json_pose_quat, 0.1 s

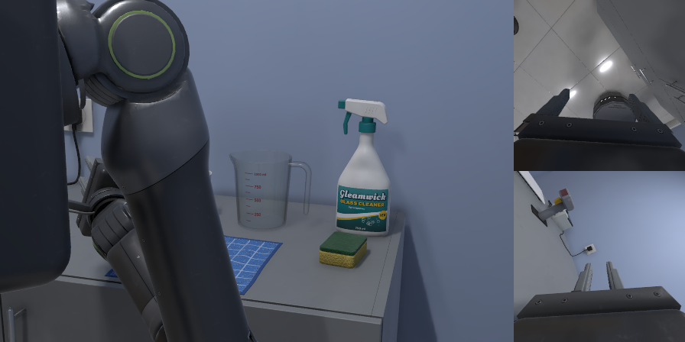R 495 -305 180, 98 -7 19, -20 -26 94, 26. L 641 234 55, 0 0 -100, 0 -100 0, 110. Camera -566 -14 461, 84 -48 -25, -49 -87 1
{"right": {"position": [0.495, -0.305, 0.180], "rotation": [0.486, 0.521, 0.365, 0.600], "gripper": 0.026}, "left": {"position": [0.641, 0.234, 0.055], "rotation": [0.001, -1.000, 0.000, 0.001], "gripper": 0.110}}

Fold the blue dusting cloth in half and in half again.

{"right": {"position": [0.498, -0.316, 0.165], "rotation": [0.437, 0.638, 0.249, 0.583]}}
